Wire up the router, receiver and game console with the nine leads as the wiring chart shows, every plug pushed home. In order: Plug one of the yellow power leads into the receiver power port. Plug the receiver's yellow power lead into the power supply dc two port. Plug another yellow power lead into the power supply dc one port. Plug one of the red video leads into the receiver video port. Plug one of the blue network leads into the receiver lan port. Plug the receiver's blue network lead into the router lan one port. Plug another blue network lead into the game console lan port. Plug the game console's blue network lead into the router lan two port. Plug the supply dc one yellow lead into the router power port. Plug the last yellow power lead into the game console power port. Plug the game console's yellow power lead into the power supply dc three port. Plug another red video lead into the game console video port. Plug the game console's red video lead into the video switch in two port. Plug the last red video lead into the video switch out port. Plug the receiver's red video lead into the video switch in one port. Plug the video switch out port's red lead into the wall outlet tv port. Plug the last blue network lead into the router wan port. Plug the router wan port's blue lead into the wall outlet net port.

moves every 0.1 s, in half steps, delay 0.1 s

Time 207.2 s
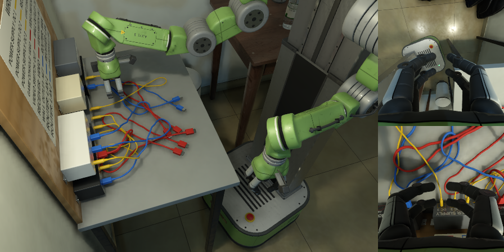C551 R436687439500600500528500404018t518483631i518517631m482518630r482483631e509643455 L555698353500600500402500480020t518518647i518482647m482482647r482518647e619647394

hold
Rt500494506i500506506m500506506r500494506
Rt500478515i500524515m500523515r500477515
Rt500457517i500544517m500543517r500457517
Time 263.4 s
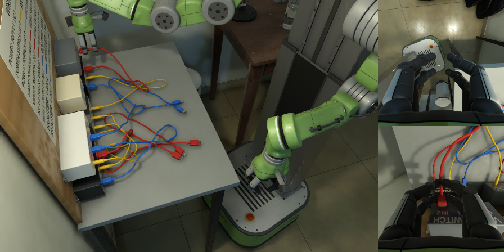C551 R408674483497600503528504404000t519493646i518508647m482516646r482487646e483632471 L555698353499600500402499480020t518518647i518482647m482482647r482518647e619648393

hold
R491496497
R496496498
R499496498
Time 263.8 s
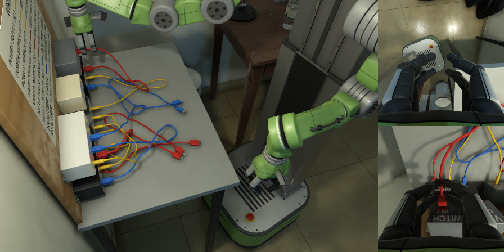C551 R408674483497600503528504404000t519493646i518508647m482516646r482487646e483631471 L555698353499600500402499480020t518518647i518482647m482482647r482518647e619648394

R502496499
R502496499
hold
hold
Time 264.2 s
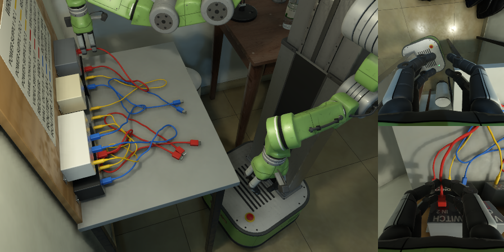C551 R408674483497600503528504404000t519493646i518508647m482516646r482487646e483632471 L555698353500600500402500480020t518518647i518482647m482482647r482518647e619648393

Rt500538470i500448451m500448457r500552455
Rt500520486i500468477m500466480r500534479
Rt500495498i500500496m500494497r500504497
Rt500486500i500513500m500506501r500492500
Rt500485501i500515501m500507501r500491500
Ri500514502m500506501r500491501
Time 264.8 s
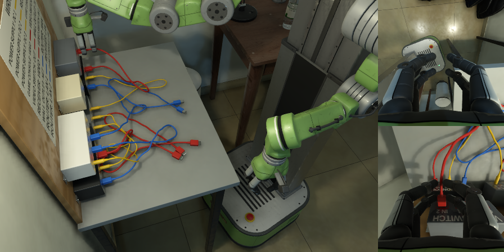C551 R407674483497600503528504404014t518484646i518514645m482519646r482483646e483632471 L555698353500600500402500480020t518518647i518482647m482482647r482518647e619648393

Rt500497500i500505500m500503500r500496500
Rt500501500m500500499r500499500
R506492501i500499500m500499500r500501500
R507486500r500501500
